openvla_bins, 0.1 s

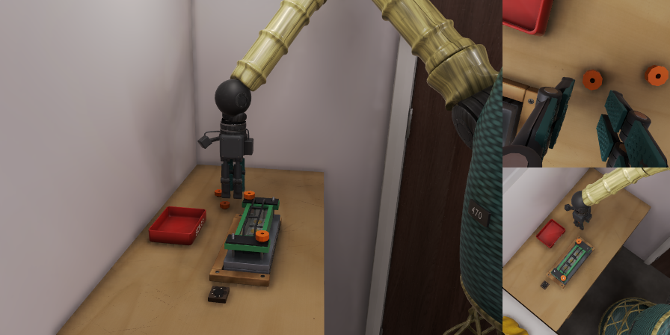R -45 52 1117, -1 94 33, 11 -32 94, 39. Camera 1364, 1 -94 -34

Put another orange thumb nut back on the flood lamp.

128 130 130 128 119 125 88
